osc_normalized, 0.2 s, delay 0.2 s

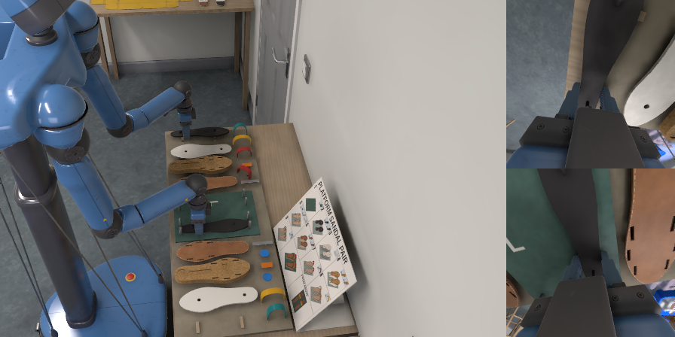R 408 -57 30, 0 0 -100, -6 -100 0, 39. L 388 475 33, 0 0 -100, 5 -100 0, 40. Base. Camera 378 -1263 1526, 13 70 -70, 99 -14 4

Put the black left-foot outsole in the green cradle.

[0.001, 0.000, -0.006, 0.013, 0.000, 0.014, -0.58, -0.001, -0.003, 0.070, 0.000, 0.000, 0.000, 0.36, 0.000, 0.000, 0.000]
